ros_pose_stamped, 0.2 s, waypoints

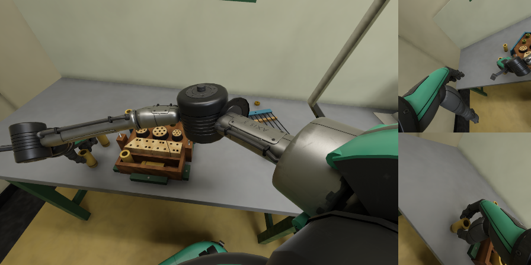R 531 134 65, 3 1 -100, 97 -24 2, 24, tips 16 28 124, 24 66 125, 7 68 125, -10 43 56, -22 42 51. L 410 331 396, 0 0 -100, -99 16 0, 96, tips 15 12 123, 21 -106 124, 4 -106 125, -13 -107 122, -28 -104 102. Base. Head -28 43. Camera 114 -39 505, 58 -34 -74, -46 -88 4
right_pose: {position: {x: 0.5310, y: 0.1339, z: 0.0647}, orientation: {x: 0.788, y: 0.616, z: 0.013, w: 0.004}}
right_gripper: {position: 0.0242}
right_thumb: {thumb_x: 0.0155, thumb_y: 0.0278, thumb_z: 0.1243}
right_index: {index_x: 0.0239, index_y: 0.0664, index_z: 0.1251}
right_middle: {middle_x: 0.0069, middle_y: 0.0675, middle_z: 0.1254}
right_ring: {ring_x: -0.0102, ring_y: 0.0429, ring_z: 0.0561}
right_little: {little_x: -0.0219, little_y: 0.0419, little_z: 0.0508}
left_pose: {position: {x: 0.4096, y: 0.3308, z: 0.3964}, orientation: {x: -0.647, y: 0.763, z: -0.001, w: 0.001}}
left_gripper: {position: 0.0960}
left_thumb: {thumb_x: 0.0151, thumb_y: 0.0120, thumb_z: 0.1231}
left_index: {index_x: 0.0211, index_y: -0.1057, index_z: 0.1242}
left_middle: {middle_x: 0.0040, middle_y: -0.1062, middle_z: 0.1253}
left_ring: {ring_x: -0.0125, ring_y: -0.1069, ring_z: 0.1215}
left_little: {little_x: -0.0281, little_y: -0.1044, little_z: 0.1022}
base: {forward: 0.0000, left: 0.0000, turn_left: 0.000}
head: {pan: -0.486, tilt: 0.750}

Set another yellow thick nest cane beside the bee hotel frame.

right_pose: {position: {x: 0.5309, y: 0.1338, z: 0.0645}, orientation: {x: 0.788, y: 0.615, z: 0.013, w: 0.004}}
right_gripper: {position: 0.0276}
right_thumb: {thumb_x: 0.0156, thumb_y: 0.0259, thumb_z: 0.1244}
right_index: {index_x: 0.0238, index_y: 0.0690, index_z: 0.1251}
right_middle: {middle_x: 0.0069, middle_y: 0.0702, middle_z: 0.1255}
right_ring: {ring_x: -0.0104, ring_y: 0.0432, ring_z: 0.0560}
right_little: {little_x: -0.0210, little_y: 0.0409, little_z: 0.0523}
left_pose: {position: {x: 0.4095, y: 0.3305, z: 0.3962}, orientation: {x: -0.649, y: 0.761, z: -0.002, w: 0.002}}
base: {forward: 0.0000, left: -0.0010, turn_left: -0.001}
